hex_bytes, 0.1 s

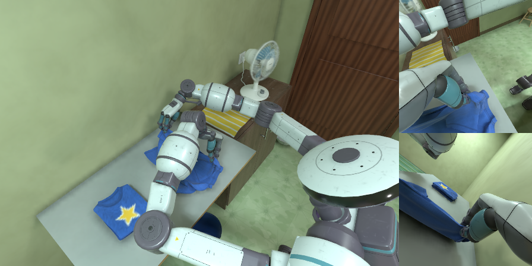R -188 864 950, -33 91 -27, -57 -42 -71, 0, tips 22 45 153, 30 64 155, 6 60 154. L 65 864 747, 3 94 -33, -61 -25 -75, 0, tips 20 -45 154, 29 -63 155, 6 -63 154. Camera 970, 0 69 73, 100 0 0

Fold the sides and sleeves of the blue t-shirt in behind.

80178282F80C815807FFF8008008008008008008008008007F17828387E07EB7E5FFF800800800800800800800800800
